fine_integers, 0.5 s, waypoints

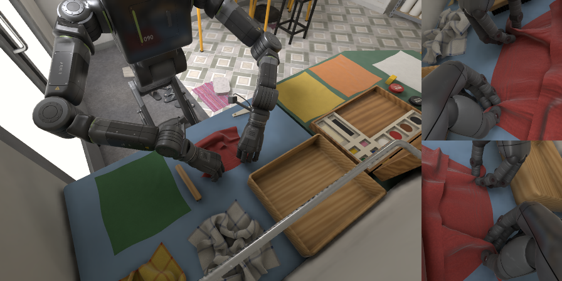R 538 -62 14, 1 1 -100, 57 82 1, 6, tips 15 39 123, 20 58 124, 4 60 124, -13 57 122, -28 59 109. L 546 76 13, 0 0 -100, -58 82 0, 2, tips 16 -43 121, 21 -58 123, 4 -61 123, -12 -59 122, -28 -61 109. Base. Camera 824 -219 663, -50 28 -82, 52 85 -2
53809,-6174,1389,9448,29933,191,575,1533,3858,12277,2044,5823,12446,426,6043,12449,-1254,5679,12154,-2756,5859,10950,54607,7606,1302,9514,-29926,51,154,1591,-4288,12087,2094,-5754,12335,431,-6130,12346,-1244,-5915,12172,-2798,-6099,10899,0,0,0

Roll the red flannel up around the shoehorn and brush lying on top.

53980,-5953,1270,9459,29952,139,15,1634,4647,12082,2043,5402,12345,429,5735,12420,-1253,5544,12151,-2758,5746,10949,54778,7379,1286,9508,-29918,23,53,1586,-4515,12053,2097,-5516,12300,435,-5889,12383,-1244,-5631,12174,-2794,-5947,10900,19,-17,3
